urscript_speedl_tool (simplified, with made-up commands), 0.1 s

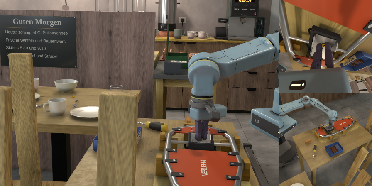R 182 371 1131, -1 100 0, -89 -1 -45, 9. Base. Camera 445, 0 21 98, 100 -2 0

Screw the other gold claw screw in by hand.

speedl(in_tool([-0.009, -0.003, 0.000, -0.03, 0.03, 2.12]), a=5)
rq_move(255)
set_base([0.000, 0.000, 0.00])
